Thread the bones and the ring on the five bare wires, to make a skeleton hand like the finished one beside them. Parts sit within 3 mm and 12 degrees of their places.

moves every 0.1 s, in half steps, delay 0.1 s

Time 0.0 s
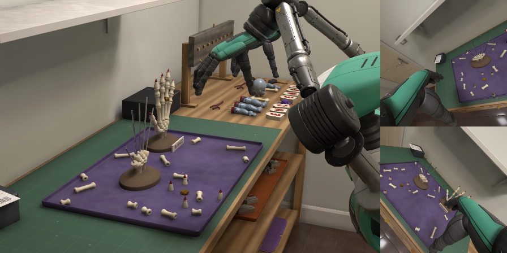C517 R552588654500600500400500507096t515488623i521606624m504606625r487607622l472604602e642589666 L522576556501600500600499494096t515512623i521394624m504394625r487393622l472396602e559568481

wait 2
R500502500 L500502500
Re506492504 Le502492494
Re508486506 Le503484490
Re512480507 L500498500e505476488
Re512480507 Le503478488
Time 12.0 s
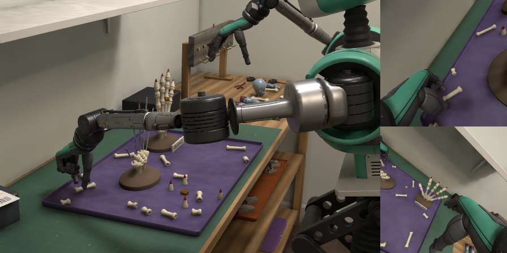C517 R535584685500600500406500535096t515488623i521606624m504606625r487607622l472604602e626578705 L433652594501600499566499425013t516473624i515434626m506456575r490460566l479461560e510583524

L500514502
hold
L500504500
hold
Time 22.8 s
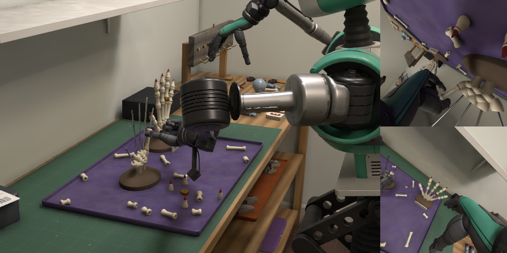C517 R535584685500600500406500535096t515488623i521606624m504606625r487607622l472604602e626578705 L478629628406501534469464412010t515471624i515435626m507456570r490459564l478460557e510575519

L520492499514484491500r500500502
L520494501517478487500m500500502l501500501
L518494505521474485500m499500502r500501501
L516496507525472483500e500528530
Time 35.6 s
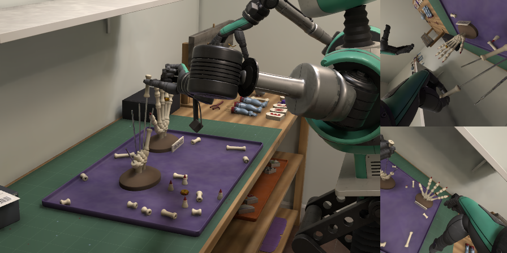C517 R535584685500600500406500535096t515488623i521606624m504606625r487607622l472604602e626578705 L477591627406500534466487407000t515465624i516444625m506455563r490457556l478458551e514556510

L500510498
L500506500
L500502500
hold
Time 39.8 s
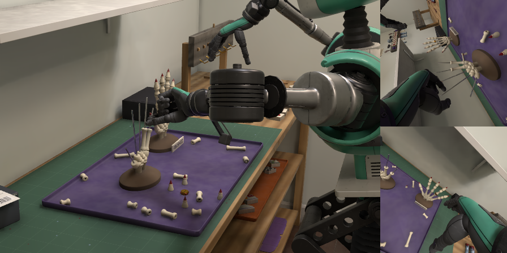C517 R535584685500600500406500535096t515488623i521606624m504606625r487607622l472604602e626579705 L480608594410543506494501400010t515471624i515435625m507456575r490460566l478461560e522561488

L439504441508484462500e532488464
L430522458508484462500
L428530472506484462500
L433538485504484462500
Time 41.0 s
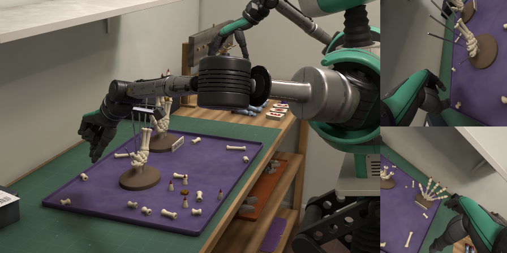C517 R535584685500600500406500535096t515488623i521606624m504606625r487607622l472604602e626578705 L442630580471595491536502407010t515471624i515435625m507456575r490460566l478461560e516561500

L431558480518480467500
L433556481516482469500
L439554483511484471500
L453550488507488476500
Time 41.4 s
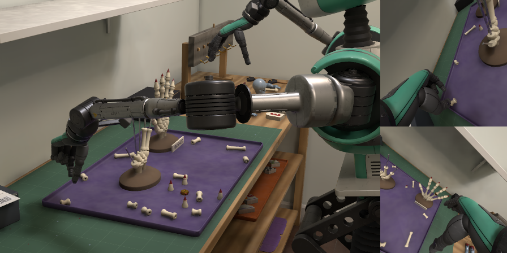C517 R535584685500600500406500535096t515488623i521606624m504606625r487607622l472604602e626578705 L430642576494600498548501412010t515471624i515435625m507456575r490460566l478461560e511574513

L474542493503492486500
L488528495502494494500
hold
L498500498
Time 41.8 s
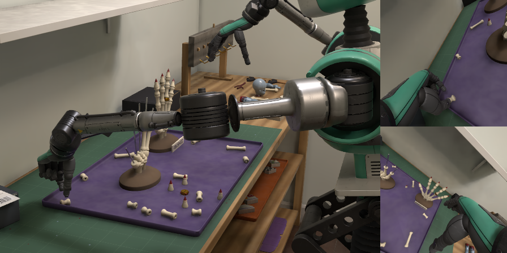C517 R535584685500600500406500535096t515488623i521606624m504606625r487607622l472604602e626578705 L426649575502600500552499414010t515471624i515435625m507456575r490460566l478461560e510581522

hold
hold
L500506500t500502500i500498500
L500520500500502502500
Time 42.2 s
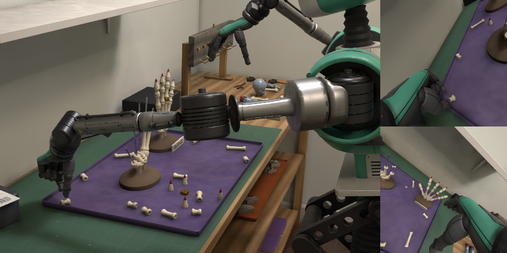C517 R535584685500600500406500535096t515488623i521606624m504606625r487607622l472604602e626578705 L426649575501600500552499414011t515471624i515435625m507456575r490460566l478461560e510581522

L500530500
L500530500498502500500
L500522500
L500516500
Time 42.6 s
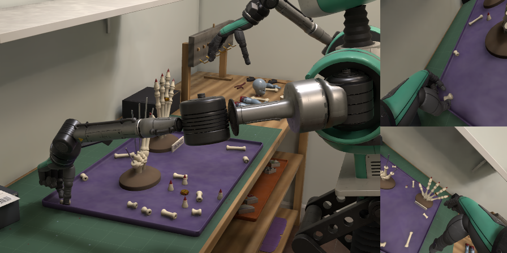C517 R535584685500600500406500535096t515488623i521606624m504606625r487607622l472604602e626578705 L426655575501600499550499414013t515473624i515434625m507456575r490460566l478461560e511584525

L500508500
L500506498
hold
L500506498500500500500
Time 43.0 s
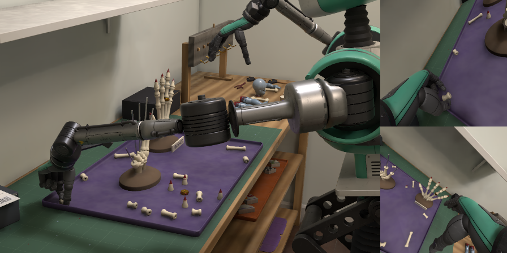C517 R535584685500600500406500535096t515488623i521606624m504606625r487607622l472604602e626578705 L426656575500600500550500414013t515473624i515434625m507456575r490460566l478461560e511585526

Li499499501
hold
Li499498501
Lt500495500i500503500
Li500505500
L502504498i500505500
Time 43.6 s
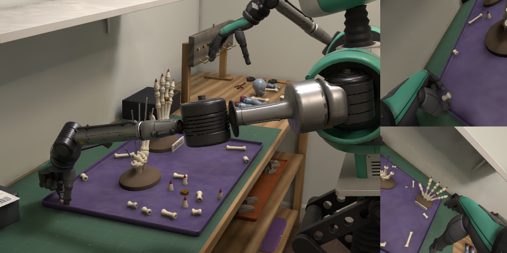C517 R535584685500600500406500535096t515488623i521606624m504606625r487607622l472604602e626578705 L426655575500600500550500414010t515471624i515435626m507456575r490460566l478461560e511585525

Lt500496500i501506500
Lt500496500i501507499
Lt500496500i501507499
Lt500496500
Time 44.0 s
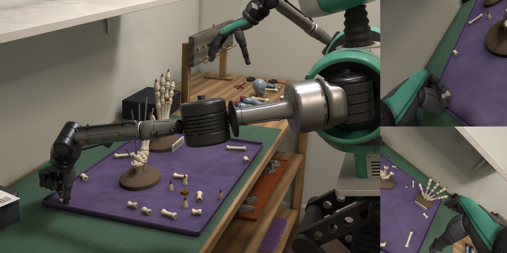C517 R535584685500600500406500535096t515488623i521606624m504606625r487607622l472604602e626578705 L426655575500600500550500414004t515467624i516440626m507456575r490460566l478461560e511585525

Lt501497499m500500499
Lt501493497i501508497m500500497r500500498l501499498
Lt501492497i502509497r500500497
Lt501491498i502510497m500500497l501499497
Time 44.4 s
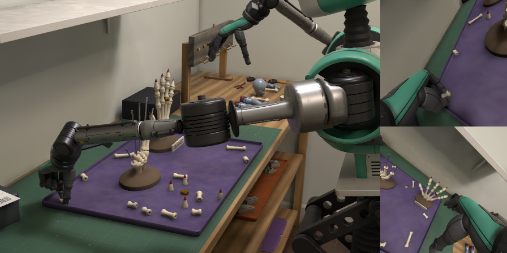C517 R535584685500600500406500535096t515488623i521606624m504606625r487607622l472604602e626578705 L426655575500600500550500414002t515465624i516442625m507456573r490460565l479461559e511585525

Lm500500497r500500497
Lm500500497r500500497l501500498
L500504498m500500497r500500497l500500498
hold
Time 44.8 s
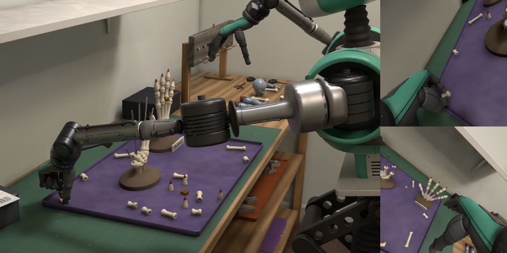C517 R535584685500600500406500535096t515488623i521606624m504606625r487607622l472604602e626578705 L426655575500600500550500414001t515465624i516442626m507456569r490460561l479460556e511585525

Lm500500497r500499497l500500498
L502498498
L502484498m500500497r500499497l500499498
L510466497498502502500
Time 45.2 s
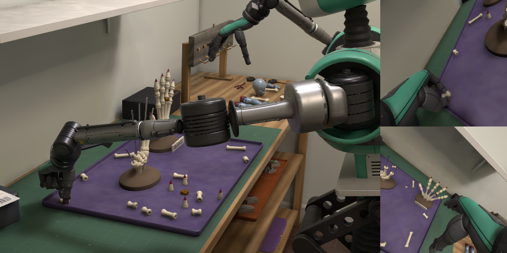C517 R535584685500600500406500535096t515488623i521606624m504606625r487607622l472604602e626578705 L426655575501600499550499414001t515465625i516443626m507456566r490459558l479460553e511584524

L530450498496506508500t501491497m500500497r500499498l500499498
L550446495495508514500
L564450497491514520500
L570458500485518525500i501508497m500499499r499498499l500499499e520438427
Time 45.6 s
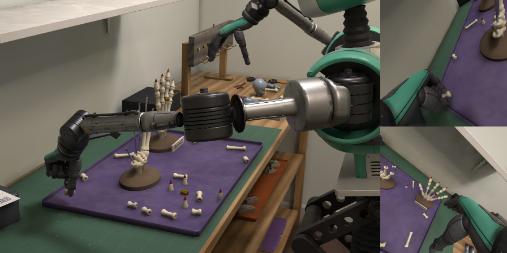C517 R535584685500600500406500535096t515488623i521606624m504606625r487607622l472604602e626578705 L433646574493600497547500412001t515465624i517443626m507456563r490459556l478459551e513574507

L572464506481522527500
L571468508481524527500
L570474506481526527500
L568478504483526527500
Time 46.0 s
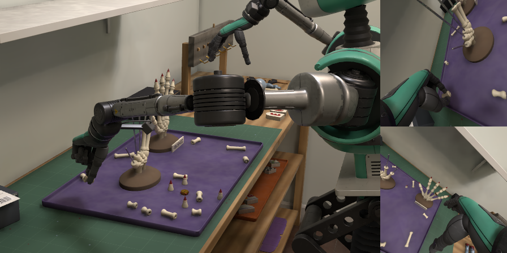C517 R535584685500600500406500535096t515488623i521606624m504606625r487607622l472604602e626578705 L445639575475596488535497406002t515466624i516443625m507455562r490457556l478458551e516566498

L566486505487528527500
L564492505489528527500
L565498509495528528500
L563498517499528528500
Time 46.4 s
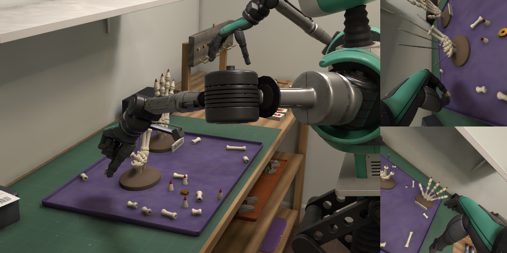C517 R535584685500600500406500535096t515488623i521606624m504606625r487607622l472604602e626578705 L457635576454588486517493402002t515466624i516443625m507455562r490457555l478458551e521563490

L558492529502528530500
L550480541504528532500
L543466556502526532500e496504504
L537454564502524532500e489494517
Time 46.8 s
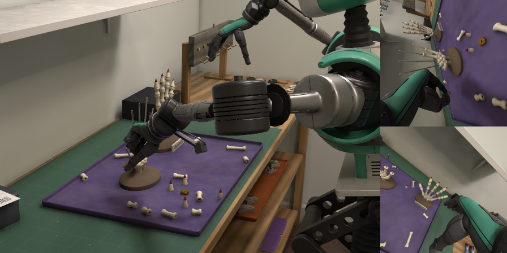C517 R535584685500600500406500535096t515488623i521606624m504606625r487607622l472604602e626578705 L470632584433574500496496400002t515466624i516443625m507455562r490457555l478458551e524566485

L534444572500522534500e481494529
L532440572498520534500
L532442572496520536500
L530446571496518536500
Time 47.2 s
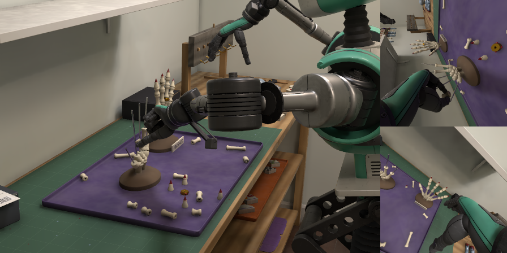C517 R535584685500600500406500535096t515488623i521606624m504606625r487607622l472604602e626578705 L476620599418556510482492402002t515466624i516443625m507455562r490457555l478458551e520564492

L528456569494518536500
L525464567492516536500e475492559
L523474565492516538500e477492561
L521478565492516538500
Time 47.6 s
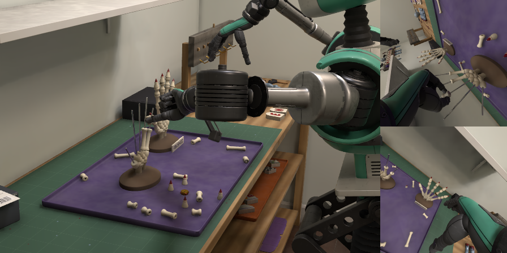C517 R535584685500600500406500535096t515488623i521606624m504606625r487607622l472604602e626578705 L481610613408534519474481405002t515466624i516443625m507455562r490457555l478458551e514563503

L517484565490516537500
L514488567490516537500
L508492572490516535500
L500496572492516530500t502490497i501507498e489500567
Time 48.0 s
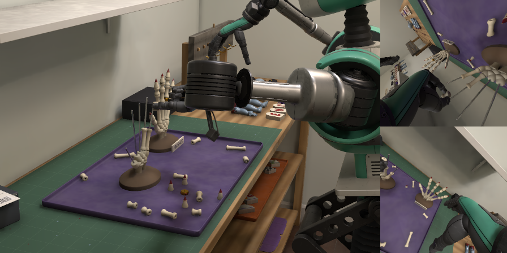C517 R535584685500600500406500535096t515488623i521606624m504606625r487607622l472604602e626578705 L483606627405511528470467410002t515466624i516443625m507455562r490457556l478458551e511563517

L491504555495512520500
L483510529497508510500
L486508509
L494504500
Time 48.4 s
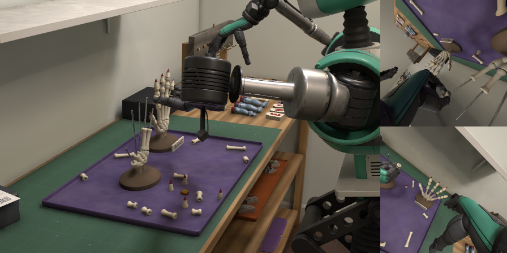C517 R535584685500600500406500535096t515488623i521606624m504606625r487607622l472604602e626578705 L481607637406500534468460414002t516465624i516442626m507455562r490457556l478458551e510564523

hold
hold
L500500500502500502500
L500502500
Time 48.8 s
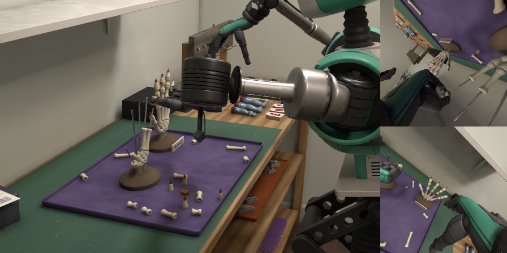C517 R535584685500600500406500535096t515488623i521606624m504606625r487607622l472604602e626578705 L481607637406500535468460414002t516465624i516442626m507455562r490457556l478458551e510564523

L502504498504502502500
L500506496504502502500
L500508496
L498508496
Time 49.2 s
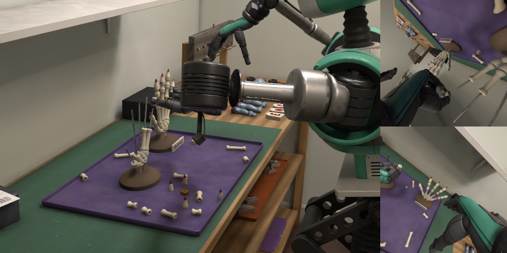C517 R535584685500600500406500535096t515488623i521606624m504606625r487607622l472604602e626578705 L481609637407498536468462413002t516465624i516442626m507455562r490457556l478458551e510567522

L498510496
L498510494
L500510496
L500506498
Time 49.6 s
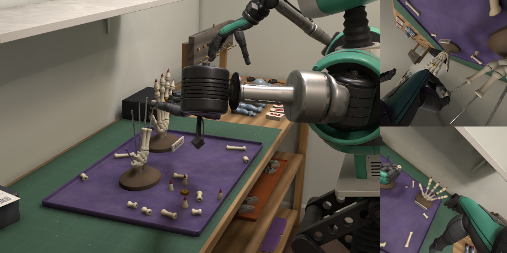C517 R535584685500600500406500535096t515488623i521606624m504606625r487607622l472604602e626578705 L480611636407498536468462413002t516465624i516442626m507455562r490457556l478458551e510568522

hold
hold
L497522490
L493546480
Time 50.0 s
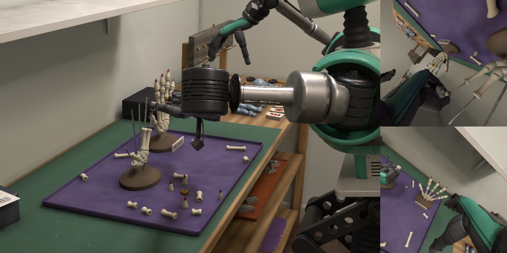C517 R535584685500600500406500535096t515488623i521606624m504606625r487607622l472604602e626578705 L480611636407498536468462413002t516465624i516442626m507455562r490457556l478458551e510569521

L489560475e501534486
L489554477
L495532486
L498512494
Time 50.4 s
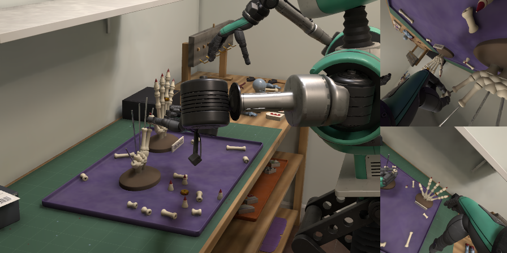C517 R535584685500600500406500535096t515488623i521606624m504606625r487607622l472604602e626578705 L479622631407498536468462413002t516465624i516442626m507455562r490457556l478458551e510576518

hold
L500500500
hold
hold
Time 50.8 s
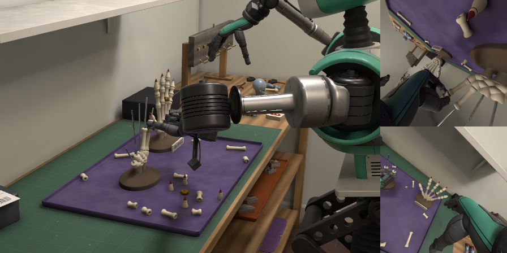C517 R535584685500600500406500535096t515488623i521606624m504606625r487607622l472604602e626578705 L479623631407498536468462413002t516465624i516442626m507455562r490457556l478458551e510576518

Rm500499500
Ri498500500m500485500r500492501l500499501
Ri496500500m500453485r500462496l502480507
Ri495500500m501445465r502437471l505448498
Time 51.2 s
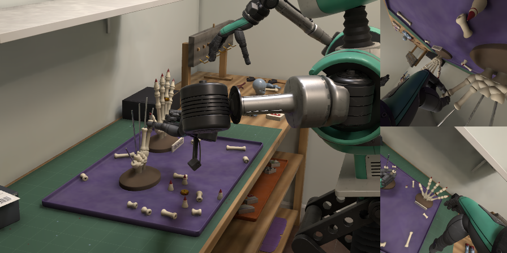C517 R535584685500600500406500535093t515488623i519606624m504586624r487593623l472599605e626578705 L479623631407498536468462413002t516465624i516442626m507455562r490457556l478458551e510576518

Rm502458453r502447450l507438471
Ri498500500m502482464r502474451l505459452
Rr501495473l502486462
Rl500500482
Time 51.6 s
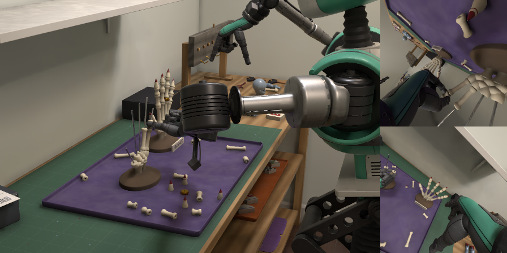C517 R535584685500600500406500535071t515488623i516605624m506544577r489540571l479538570e626578705 L479623631407498536468462413002t516465624i516442626m507455562r490457556l478458551e510576518

hold
R502506500t500505501i500495501r500501498 Lt500495499i500504499
R502514498t500511501i500489501 Lt499500500i500501500
R504526496500494500500t500512501i500489501 L506496500t500501500i500499500
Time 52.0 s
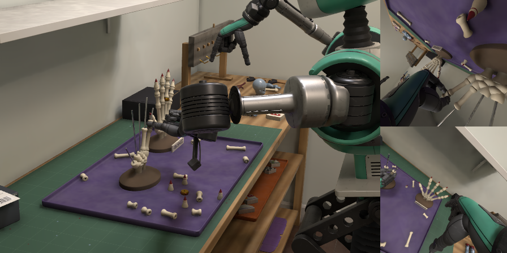C517 R535585685500600500406500535063t515493624i516599625m506543575r490540566l478539560e627578705 L479623631407498536468462413002t515466625i516442626m507455562r490457556l478458551e510576518

R506536494500486500500t500513500i500488500 L514494497t500501500i500498500
R508542494500476500500t500512500i500487500 L527484489502496498500t501502500i500498500
R508544494500466500500t500513500i500487500 L539472476504490492500t501503500i500496500m500500501
R508544496498460500500t500513500i500487500 L538464466507482488500t500504500i499495500m500500502r500501502l500501501
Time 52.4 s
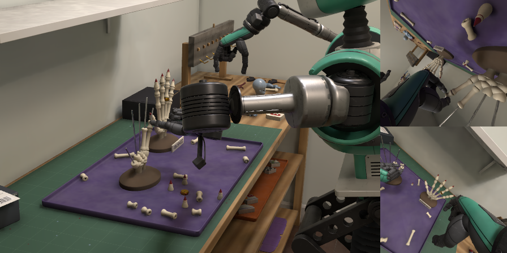C517 R536593684501600501402500520039t515509624i516583625m506543575r490541566l478539560e637573704 L484620629405500533470463412006t516468625i516440626m507455563r490457556l478458551e510575517

R508542496498458500500t500512500i500488500 L530466462511474483500m500502507r500502506l500502503
R506542496500460500500t500510500i500488500 L524472467511466481500t499502500m500502508r500502505l501502505e498494506
R504544496500460500500t500509500i500496500 L529478474511464483500m499500505r500501507l501501503e497500528
R504546498500458500500t500507500i500496500 L533484482513462485500m499499504l501501505e494508538
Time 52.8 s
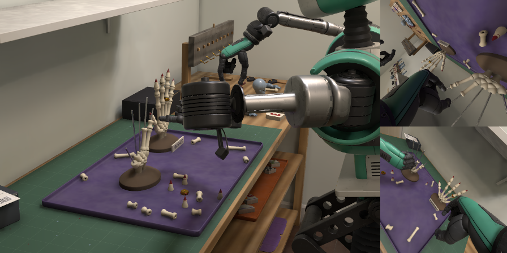C517 R537602683501600501400501490019t515522624i516570625m506543574r490541566l478539560e643566702 L489614621401510512485473405010t515471625i515435626m507457570r490459562l478460555e510573517

R504544498498458500500t500503500i499497500 L537488486513462487500m500500502r500501504l501501504
R504544498498460500500t500499500i500499500 L535492488513464485500m500501503r500500502l501501504
R504544496500460502500t500505499i500494499m500500499r500500499l501501499 L532488490515464485500m500500502r500500501
R504544498500458502500t500502500i500499500m500501500r500499500 L523486489517464483500m500500502l500500501
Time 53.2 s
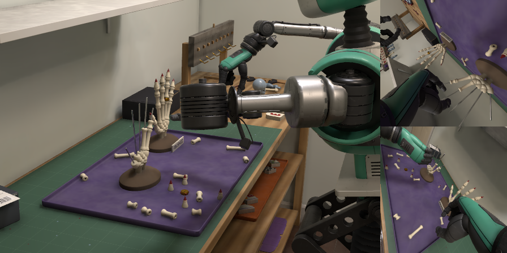C517 R538612682501600500407501462015t515525624i515568625m506543574r490541566l479539560e642567702 L496612617403520488508483402010t515471625i515435626m506457573r490460566l479461559e510578526

R504544498500458500500t500505499i500495499m500500499 L517484487517466483500
R502544498500458500500t500499500i500501500m500500501r500500501 L511480483517468481500
R504546496500458500500 L505478480517470477500e501504510
R504544496500458500500 L499474476519474475500
